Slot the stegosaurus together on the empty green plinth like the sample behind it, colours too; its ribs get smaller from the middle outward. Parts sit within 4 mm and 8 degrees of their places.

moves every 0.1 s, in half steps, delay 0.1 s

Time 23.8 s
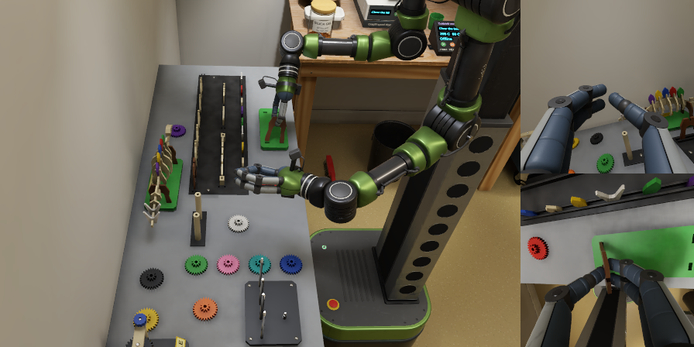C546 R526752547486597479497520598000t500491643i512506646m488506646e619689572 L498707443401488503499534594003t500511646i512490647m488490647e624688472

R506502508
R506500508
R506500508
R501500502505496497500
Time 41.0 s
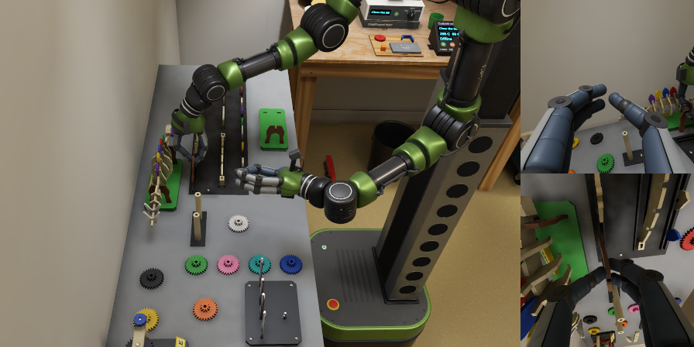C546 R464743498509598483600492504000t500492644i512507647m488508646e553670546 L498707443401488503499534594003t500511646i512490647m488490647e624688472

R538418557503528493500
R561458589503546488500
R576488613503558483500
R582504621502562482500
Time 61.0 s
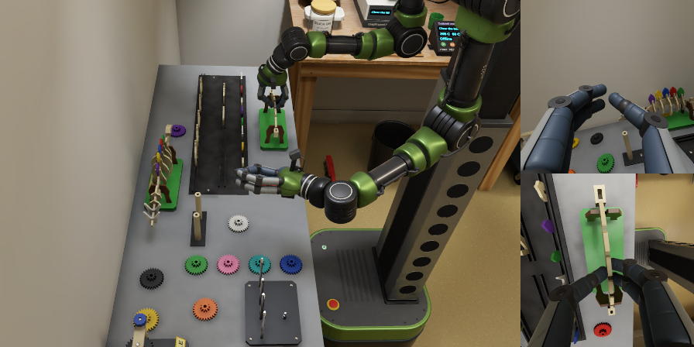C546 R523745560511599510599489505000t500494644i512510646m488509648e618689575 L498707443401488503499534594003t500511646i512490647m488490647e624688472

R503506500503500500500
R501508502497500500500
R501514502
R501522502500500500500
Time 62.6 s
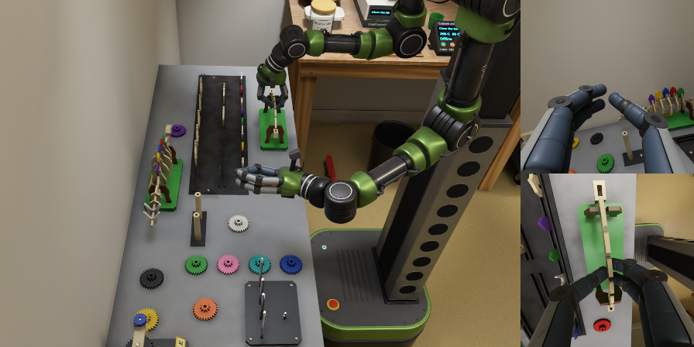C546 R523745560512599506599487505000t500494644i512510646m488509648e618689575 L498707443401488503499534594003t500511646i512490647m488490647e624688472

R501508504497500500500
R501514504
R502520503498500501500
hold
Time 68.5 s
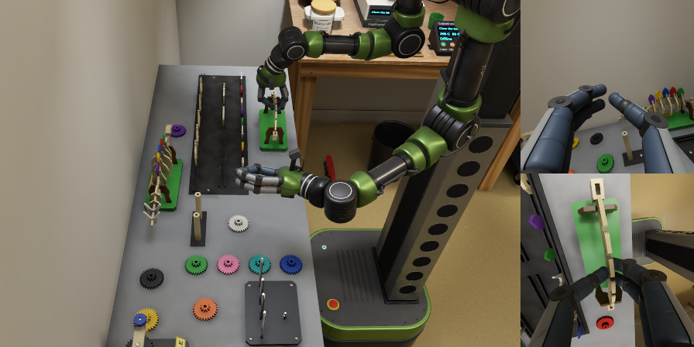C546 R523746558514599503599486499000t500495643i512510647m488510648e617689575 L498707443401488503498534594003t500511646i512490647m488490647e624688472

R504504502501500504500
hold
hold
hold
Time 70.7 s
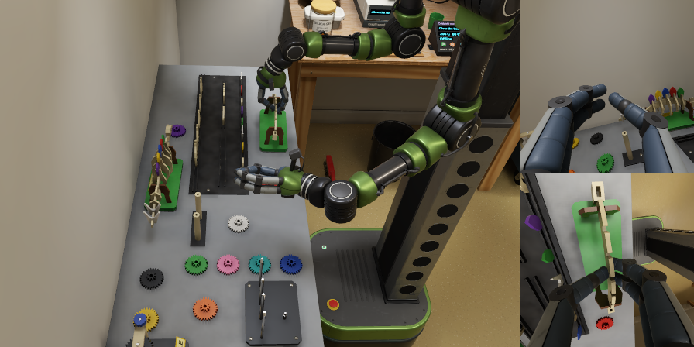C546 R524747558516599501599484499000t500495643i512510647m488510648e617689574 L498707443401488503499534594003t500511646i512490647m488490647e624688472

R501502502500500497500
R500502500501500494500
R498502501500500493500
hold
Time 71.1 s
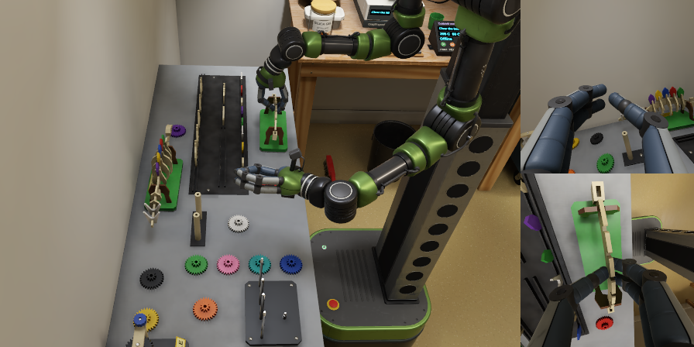C546 R524747558518598501598482499000t500495643i512510647m488510648e615689574 L498707443401488503499534594003t500511646i512490647m488490647e624688472

R498500501499500496500
hold
Ri500475486m500474487
hold
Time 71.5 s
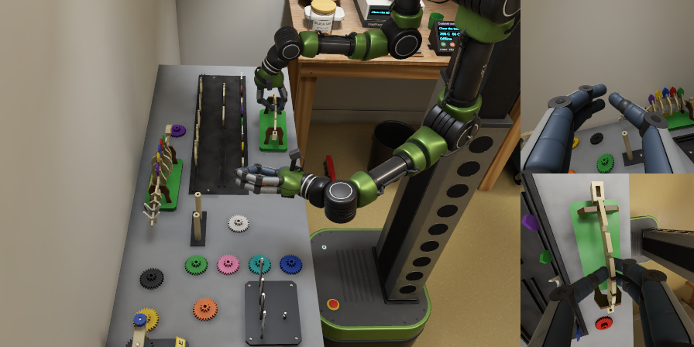C546 R523747558520598500598480499000t500495643i512511647m488510648e614689574 L498707443401488503499534594003t500511646i512490647m488490647e624688472

R503500500
hold
Rt500513493i500487494m500487494
R504498499t500501500i500499500m500499500
R504496499t500499500i500501500m500501500
R506496501t500497500i500502500m500502500
R506492501t500497499i500503499m500503499
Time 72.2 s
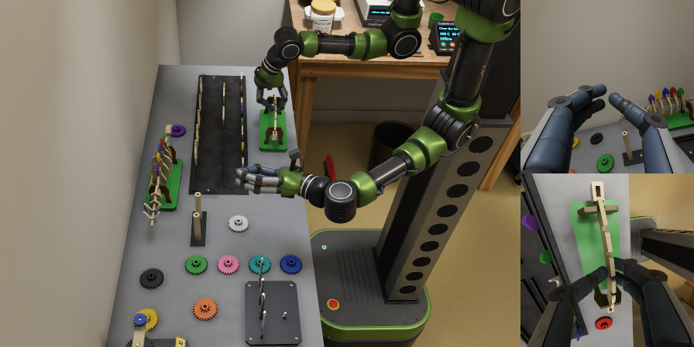C546 R523747558520598500598480499003t500492644i512513648m488513649e614689574 L498707443401488503499534594003t500511646i512490647m488490647e624688472

R506486501t500493500i500506499m500507499
R504474499t500491501i500504499m500505499
R504460499i500502500m500503499
R502454499t500496501m500500499
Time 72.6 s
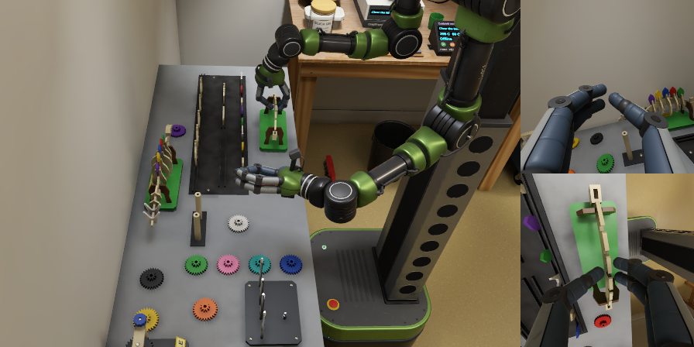C546 R524744558520598500598480499015t500484644i512517647m488517647e615689574 L498707443401488503499534594003t500511646i512490647m488490647e624688472

R502458499i500499500m500499499
R500470500
R503482500t500500501
hold
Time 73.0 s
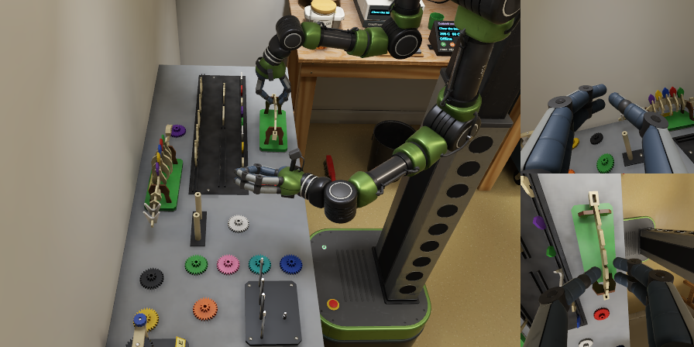C546 R524738558520598500598480499016t500483645i512516647m488516646e614689574 L498707443401488503499534594003t500511646i512490647m488490647e624688472

hold
R503500500
hold
R501498502500504500500t500496500i500504500m500504500 L501500504
R496486508500528500500t500492500i500508500m500508500 L496504525502506499500
R489476515498556501500 L489512554503512498500
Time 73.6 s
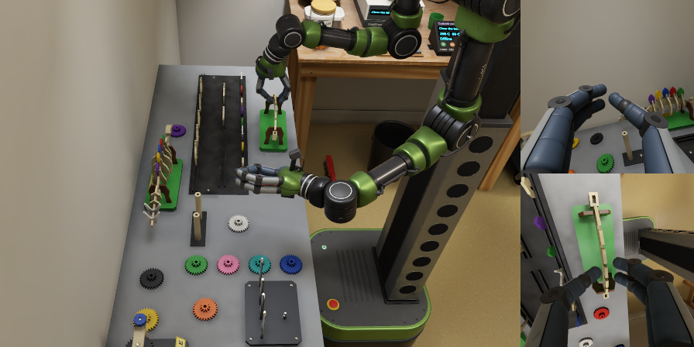C546 R524738558520598500598480498019t500481646i512518647m488518646e614689574 L498707444401488503499534594003t500511646i512490647m488490647e624688472

R481478521497584502500 L484518585505518497500
R479488525495602503500 L482524609507522495500
R477496526493610505500 L485528624507526495500
R477500526496614505500 L488532631507526495500
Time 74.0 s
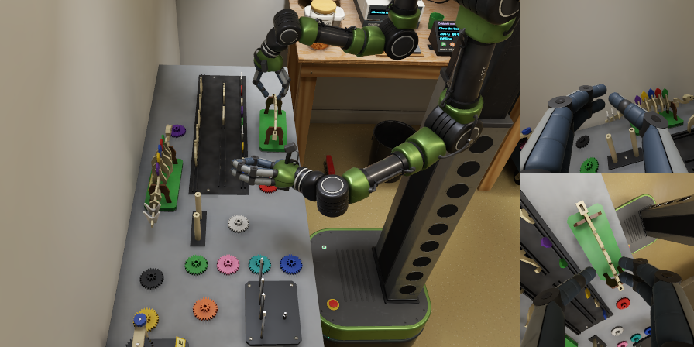C546 R521735561517598489587480454031t500475646i512524647m488524647e610690573 L495710458401490512508531595003t500511646i512490647m488490647e625688469

R477502526499614506500 L496532633505528494500
R477504523500614507500 L504532633505528494500
R477508523500614507500 L511532630504528492500
R476512525501614509500 L516530626504526492500
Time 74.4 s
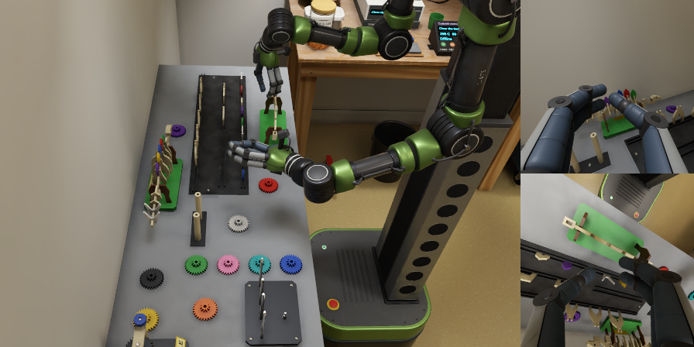C546 R516735565503598480541481411031t500475646i512524647m488524647e606690572 L494716480404493527524527593003t500511646i512490647m488490647e624688464

R476514525501614509500 L521528615504524492500
R477514523501614512500 L522524603503520493500
R476512525498614518500 L522522583501518494500
R477514526496614522500 L519516565502514496500
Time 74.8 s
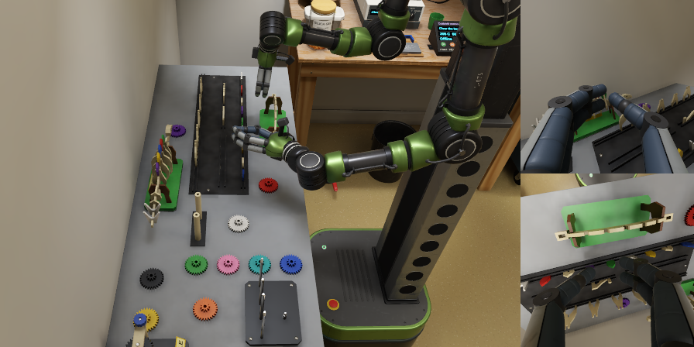C546 R511738570483597486472481406031t500475646i512524647m488524647e601690572 L497721501408496539538524590003t500511646i512490647m488490647e623689462

R479514525494612529500 L515510541500510497500
R477514523492610530500
R479514522488610531500
R479514522485610530500
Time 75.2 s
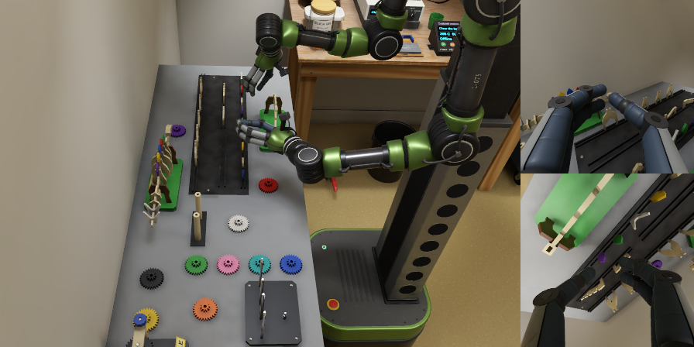C546 R507740573464593497430471435031t500475646i512524647m488524647e601690572 L499722506410497543541523588003t500511646i512490647m488490647e622689461

R478514521484610526500
R478512521482612520500
R477512519479612512500
R477512519479612505500
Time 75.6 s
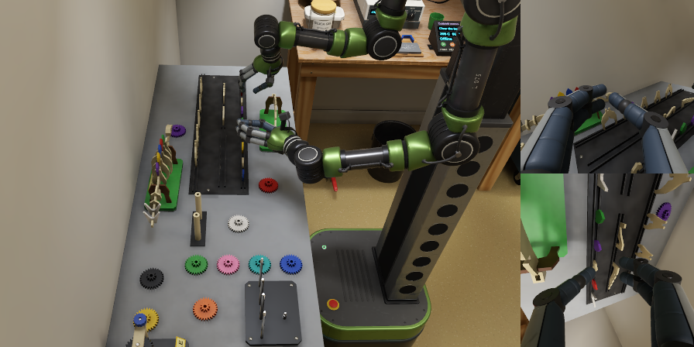C546 R502743578455588518411455499031t500475646i512524647m488524647e598689572 L499722506410497543542523588003t500511646i512490647m488490647e622689461

R477510519479612498500
R477510519479612491500
R475510520478612483500
R473510521477610475500
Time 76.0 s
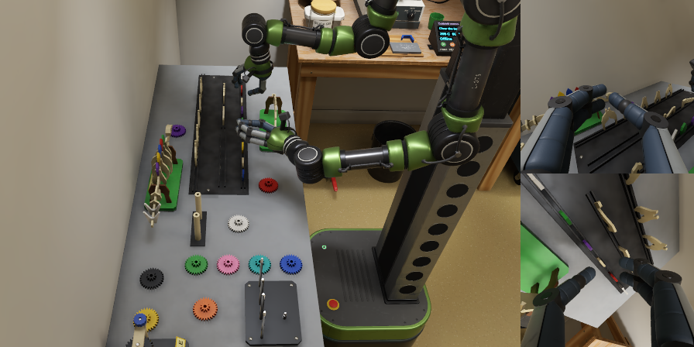C546 R498745581475592530429461558031t500475646i512524647m488524647e586688573 L499722506410497543542523588003t500511646i512490647m488490647e622689461

R471510525477608467500
R468510528477606465500
R469510529478608466500
R471510528480610472500
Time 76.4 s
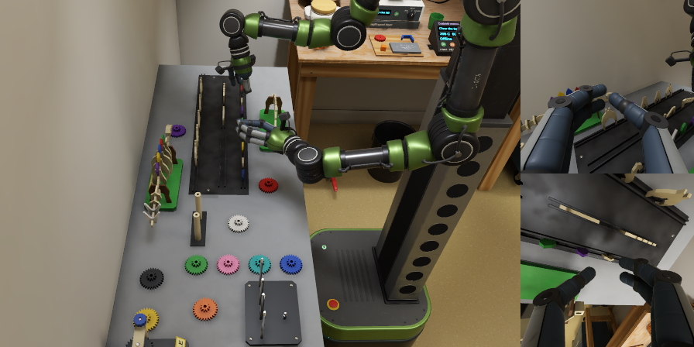C546 R494747585506597525465479591031t500475646i512524647m488524647e568682577 L499723506410497543542523588003t500511646i512490647m488490647e622689461

R474512529483612480500
R474512529488612487500
R475512527491612491500
R475512527493614493500
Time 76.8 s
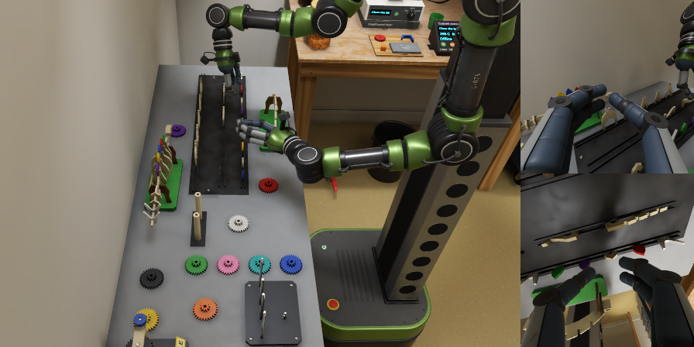C546 R489750590529596501533489594031t500475646i512524647m488524647e561678584 L499722506410497543542523588003t500511646i512490647m488490647e622689461

R477514526494614495500
R479512525495614496500
R477514526494614499500
R477516526491612501500
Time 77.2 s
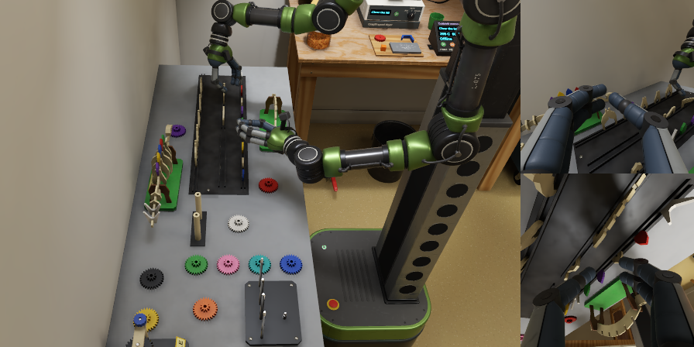C546 R485752593527595482579489561031t500475646i512524647m488524647e565679586 L499722506410497543542523588003t500511646i512490647m488490647e622689461

R482526523492598503500
R486532518495578503500
R493526510497548502500
R498514504500524503500
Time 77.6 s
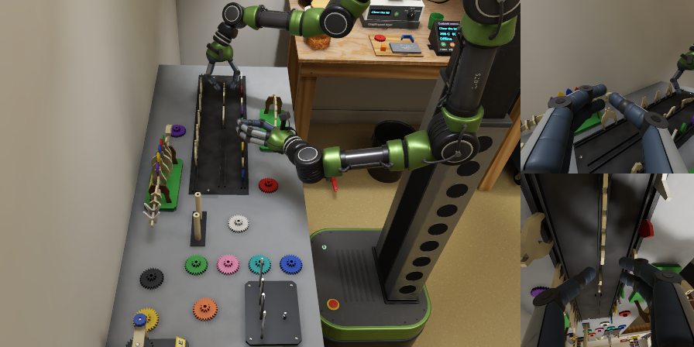C546 R481756596512594467599491512031t500475646i512524647m488524647e571682586 L499722506410497543542523588003t500511646i512490647m488490647e622689461

hold
hold
R502498499
hold
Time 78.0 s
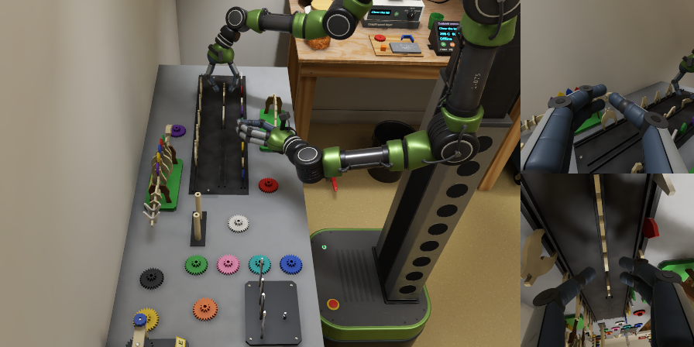C546 R481758597509594466600492505031t500475646i512524647m488524647e572682586 L499722506410497543542523588003t500511646i512490647m488490647e622689461

R502502499t500506500i500495500m500495500 L507502510500502500500
R502508499 L512508531500506497500
R500518497t500506500i500495500m500495500 L523516557502512496500
R500524497t500506500i500494500m500495500 L532522580501516494500
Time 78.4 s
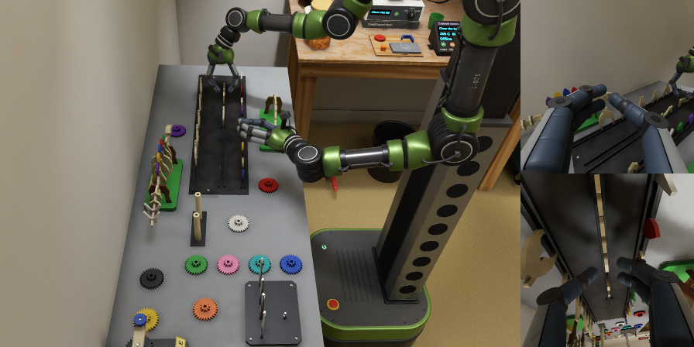C546 R481759597509594466600492505022t500481646i512520647m488520647e571682586 L500724511411498546544522587003t500511646i512490647m488490647e622689460

R503526498500500497500t500506500i500495500m500495500 L545526593500520493500
R503522498t500506500i500494500m500495500 L553528602500522493500
R502516499t500506500i500494500m500495500 L559530603500522493500
Rt500506500i500494500m500495500 L565532601500522493500
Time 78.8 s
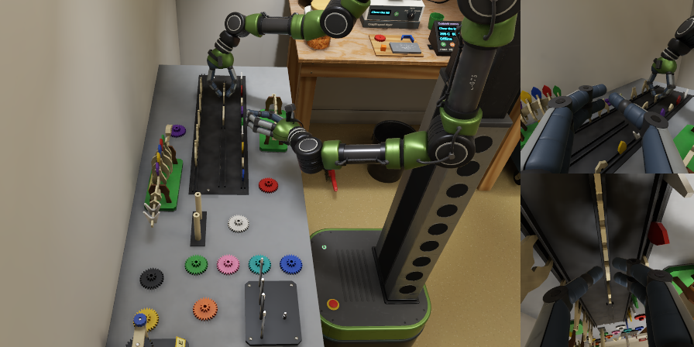C546 R481763597510594466599491505007t500488646i512513647m488514647e569681586 L509729529418502557556520581003t500511646i512490647m488490647e620689458

Rt500506500i500494500m500495500 L569530596499524491500
Rt500506500i500494500m500495500 L572528591497524492500
Rt500501500i500499500m500495500 L568524582497522492500
Rt500506497i500495497m500496498 L566520571498518494500
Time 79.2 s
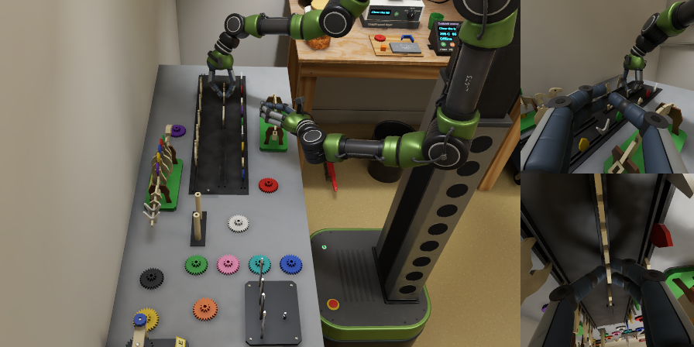C546 R481764597510594467599491505002t500491647i512510648m488511647e569681587 L519734543425506565565518574003t500511646i512490647m488490647e618689457

R503496498t500514492i500488494m500490495 L554518555498514494500
R503492498t500522487i500482491m500485492 L543518540498512497500
R502486499t500523486i500481491m500483491 L527514525
R502478499t500522487m500483492 L516510513
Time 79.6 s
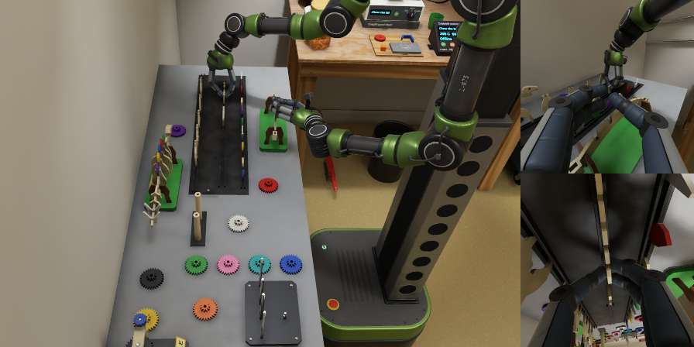C546 R481762596510594467599491505000t500494645i512509647m488510646e569681586 L527737552430508571571518568003t500511646i512490647m488490647e617689456

R502478499t500521488
R503482498
R503492498 L502498499
hold
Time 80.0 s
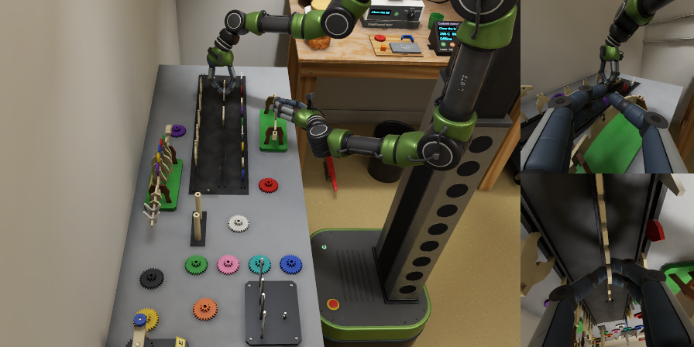C546 R481760596510594467599491505000t500494645i512509647m488510646e570682586 L527738552430509571571518568003t500511646i512490647m488490647e616689457

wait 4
R502496499
hold
hold
hold
R509474496 L503504498502502499500
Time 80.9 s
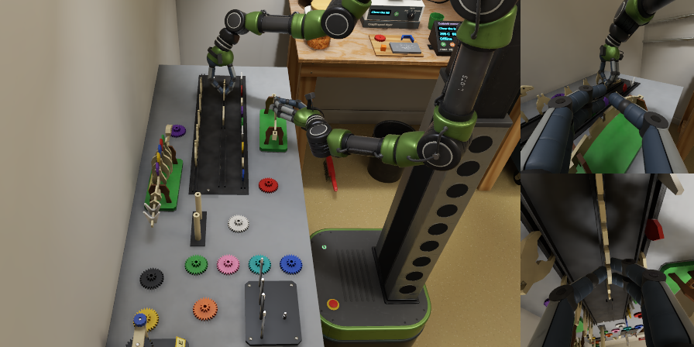C546 R481760596510594467599491505000t500494645i512509647m488510646e570682586 L527737552430508571571518568003t500511646i512490647m488490647e616689457

R520450493499502498500 L505510497
R545432487497502495500 L505514497
R570426482495502489500 L505514497
R595428474492502486500 L505510497
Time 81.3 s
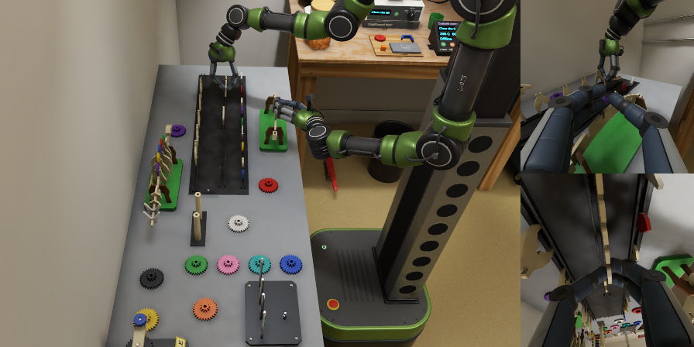C546 R487751595512593465599489505000t500494645i512509647m488510646e577685584 L527740552431508572572517568003t500511646i512490647m488490647e616689457

R608432472490504483500 L503506498
R614440470489504481500 L503508498499500498500
R617446471489504481500 L500512497
R617452471490504480500 L498514497
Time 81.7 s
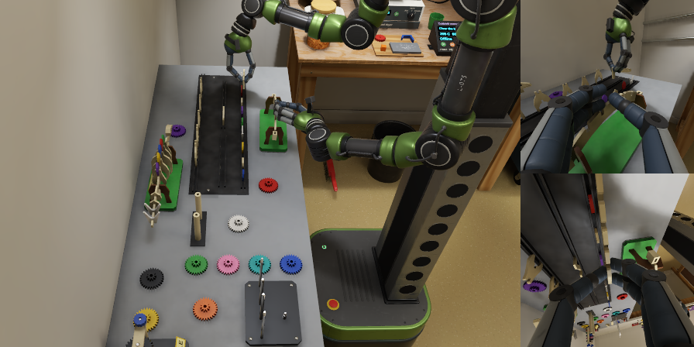C546 R502742591519590461598481503000t500494645i512509647m488510646e590688579 L528741552431509572572517568003t500511646i512490647m488490647e615689458

R612462471490504480500 L498514497
R591492477491502484500 L499512496500500500500
R564526484492502489500
R535548490495500493500
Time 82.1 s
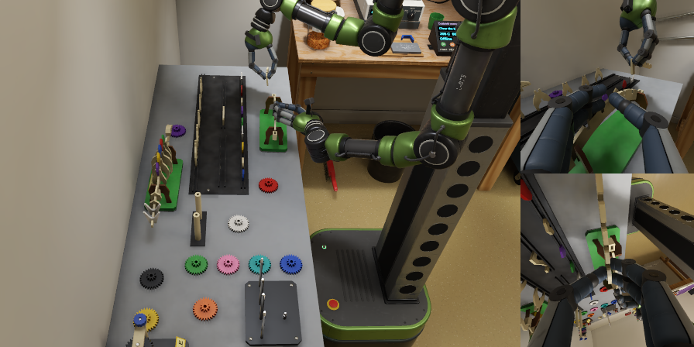C546 R521738587527585455596471502000t500494645i512509647m488510646e600689575 L527742552431508572572517567003t500511646i512490647m488490647e614689458

R514552495
R502536499
hold
Rt500520489i500480490m500482491
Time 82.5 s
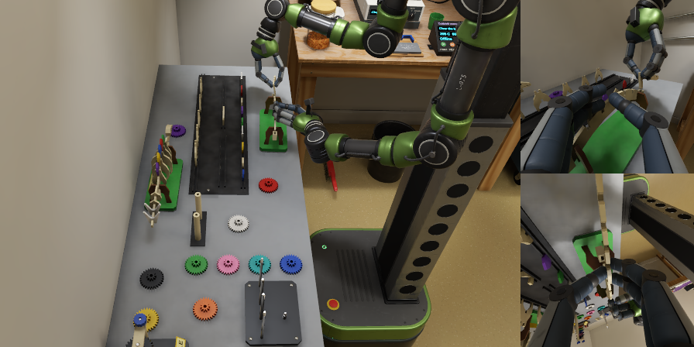C546 R523745586528584454595470503000t500494645i512509647m488510646e601690574 L527742552431508572572517567003t500511646i512490647m488491647e614689458

hold
hold
R499500498500500493500
R496502498500500486500
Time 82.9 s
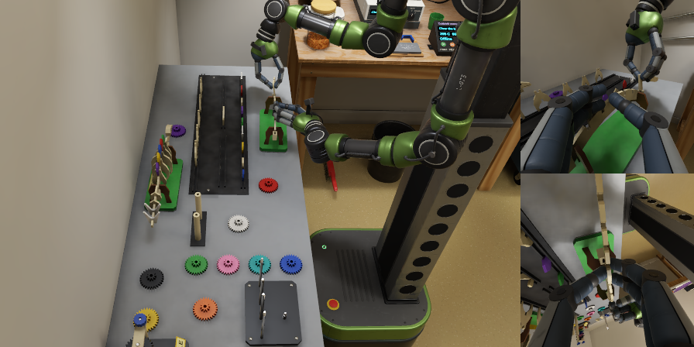C546 R523745586529584454595469503000t500493645i512509647m488510646e601690574 L527742552431508572572517567003t500511646i512490647m488491647e614689458

R496504498500500486500
R497506500
hold
R498504501
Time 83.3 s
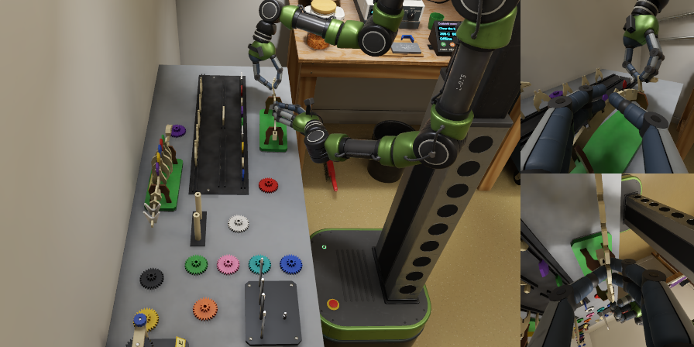C546 R522746586534582454593463503000t500493645i512509647m488510646e598689576 L527742552431508572572517567003t500511646i512490647m488491647e614689458

R498502501
R497502502
R497500502503498500500
R498500501505498504500
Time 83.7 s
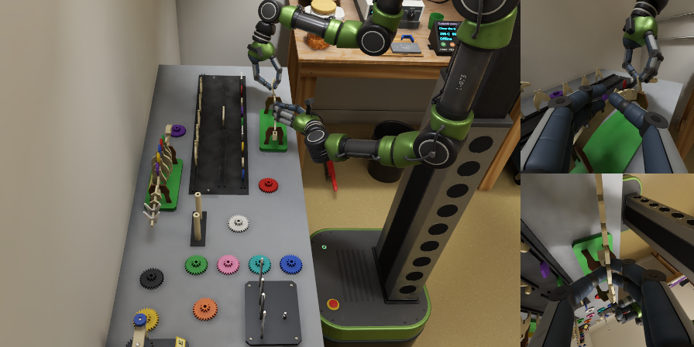C546 R522746586534582454593463503000t500493645i512509647m488510646e597689576 L527742552431508572572517567003t500511646i512490647m488491647e614689458

R500498497511498512500
R505496494518496522500
R510496493521496529500
R513496491520496532500
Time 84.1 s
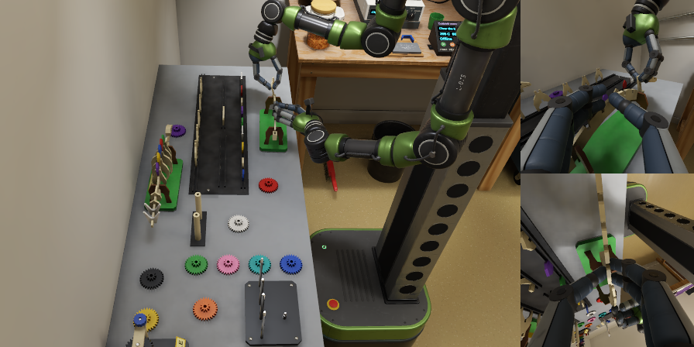C546 R522746586527589462596472502000t500493645i512509647m488509646e603690573 L527742552431508572572517567003t500511646i512490647m488491647e614689458

R513498493514498530500
R511500495507500524500
R508502497 Lm500499499
R506504498500500507500
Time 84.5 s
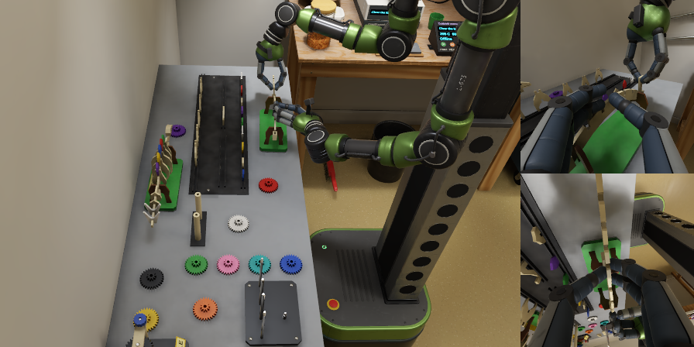C546 R524746585514594467599486501000t500493645i512509646m488509646e612689569 L527742552431508572572517567003t500511646i512490647m488490647e614690458

hold
hold
hold
Lm500500501
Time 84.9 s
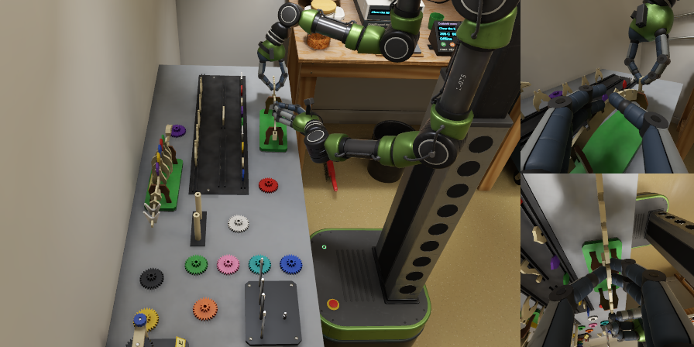C546 R524746585512594467599487502000t500493645i512509646m488509646e613689569 L527742552431508572572517567003t500511646i512490647m488490646e614690458

hold
hold
hold
hold
R499502498
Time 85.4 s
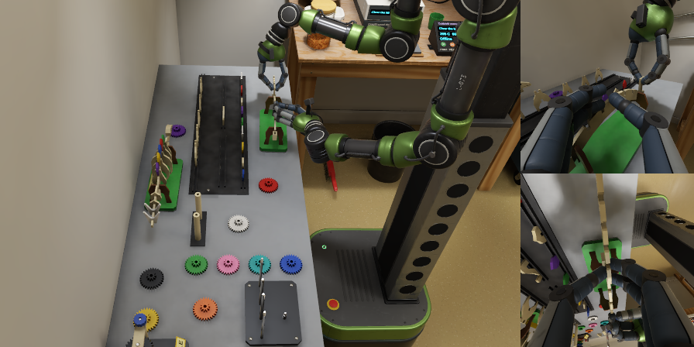C546 R524746585513594467599487502000t500493645i512509646m488509646e613689569 L527742552431508572572517567003t500511646i512490647m488490646e614689458

hold
hold
hold
R502504499
R502508499501500502500
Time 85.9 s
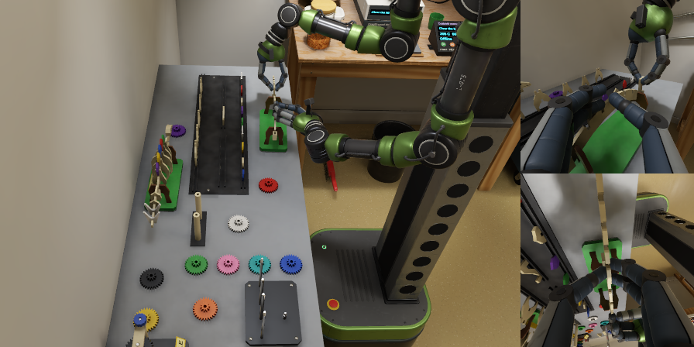C546 R524746585513594467599487502000t500493645i512509646m488509646e613689569 L527742552431508572572517567003t500511646i512490647m488490647e614689458

R502512499
R502512499
R502512499501500502500
R502512499
